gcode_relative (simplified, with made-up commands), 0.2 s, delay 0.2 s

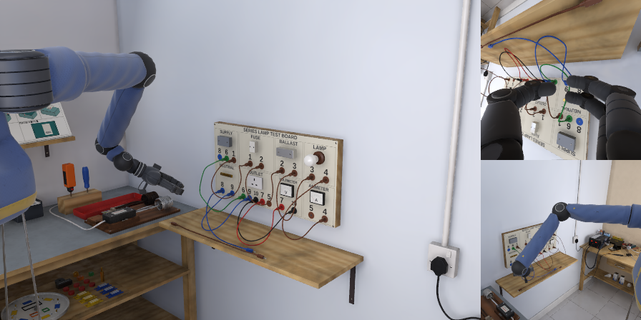R 933 -212 976, 45 -72 -53, 82 57 -8, 15, tips 0 -19 159, 15 18 160, -15 18 160. Base. Camera -831 -1059 1577, 92 31 -24, 32 -95 -1

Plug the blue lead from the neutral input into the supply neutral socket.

G91 G1 X-32.4 Y-30.5 Z-2.1 A3.7 B-1.9 C-6.3 S15.3
